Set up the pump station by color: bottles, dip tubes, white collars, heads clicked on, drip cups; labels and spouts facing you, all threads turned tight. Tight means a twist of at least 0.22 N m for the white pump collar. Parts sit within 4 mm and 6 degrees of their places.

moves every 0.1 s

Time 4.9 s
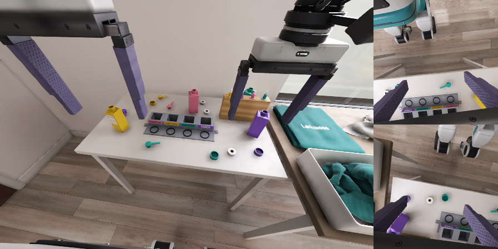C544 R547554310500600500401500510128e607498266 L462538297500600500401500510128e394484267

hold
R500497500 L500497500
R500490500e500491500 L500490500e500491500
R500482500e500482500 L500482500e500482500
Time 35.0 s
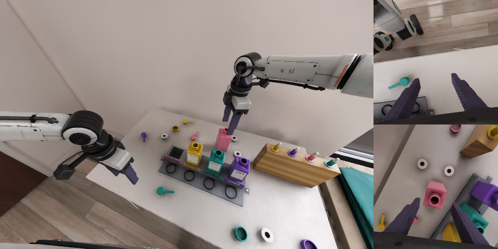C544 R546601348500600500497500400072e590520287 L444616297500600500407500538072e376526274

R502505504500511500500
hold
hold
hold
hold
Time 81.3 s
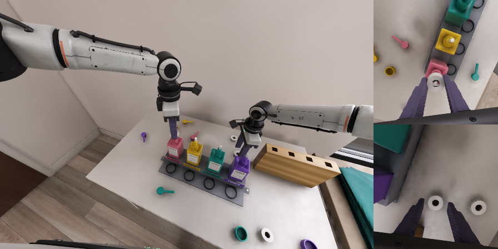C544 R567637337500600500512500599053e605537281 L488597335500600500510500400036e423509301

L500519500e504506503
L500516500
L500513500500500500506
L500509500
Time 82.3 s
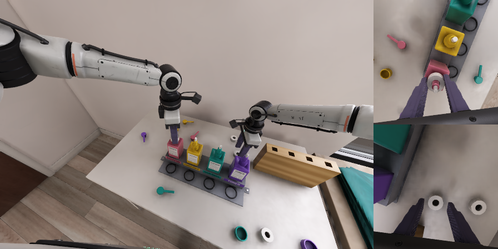C544 R567636337500600500512500599053e605537281 L488605334500600500510500400036e424513303

L499502501500549500500e497508502
L499502501500557500500
L500502501500557500500
L500502501500558500500e499508502
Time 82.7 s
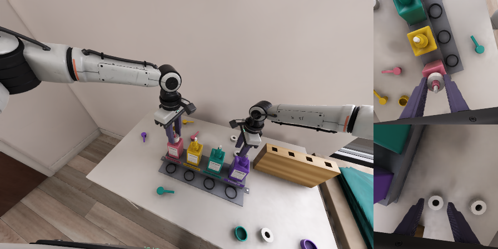C544 R567636337500600500512500599053e605537281 L488605334500600500436500423036e422517304

L500502501500558500500
L499503501501558500500e497507501
L500503501501558500500
L500502501500558501500
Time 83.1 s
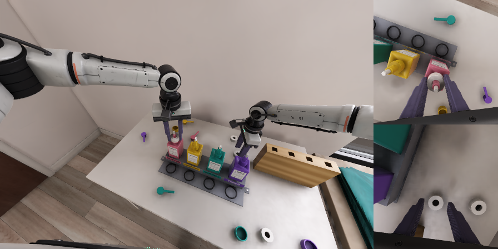C544 R567636337500600500512500599053e605537281 L488605334500600500400500501036e421519304

L500502502500559500500e499506501
L500503502500558500500
L500503501501558500500
L500503501501558500500e498503500
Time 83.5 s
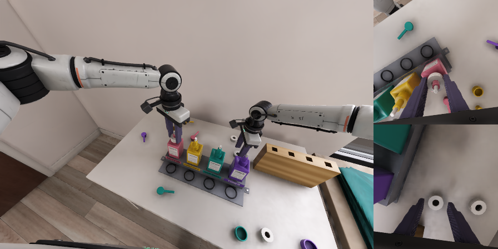C544 R567636337500600500512500599053e605537281 L488605334500600499438501578036e421523304

L500503501501558500500
L501502501501558500500
L501502501501558500500e500506501
L500502502501559500500
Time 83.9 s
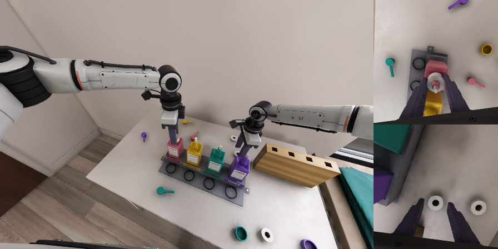C544 R567637337500600500512500599053e605537281 L488606334500600499520501598036e420524305

L500502501501559500500e498504500
L501502501500558500500
L501502501500558500500e499503500
L501502501501558499500
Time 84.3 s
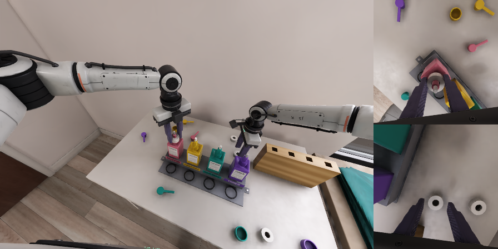C544 R567636337500600500512500599053e605537281 L488606334500600499589501546036e420526305

L500502501500558499500
L500502501500558500500e499503500
L500502501500558500500
L500502501500558500500
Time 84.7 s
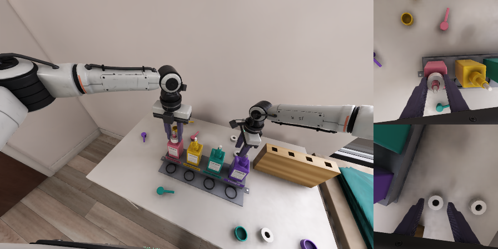C544 R567637337500600500512500599053e605537281 L488606335500600500592500461036e420528305

L500502501500554500511e499503500
L500502501500534500500
L500502501500512500500
hold
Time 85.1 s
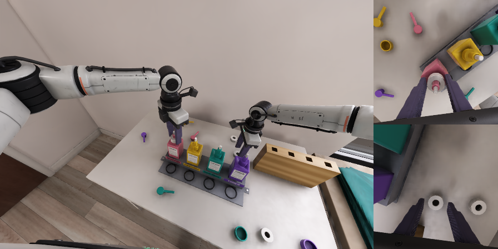C544 R567637337500600500512500599053e605537281 L488606335500600500561500420043e420529305

L500501500500496500500
L500500499500476500500
L500499499500454500500e499495499
L499499500500444500500
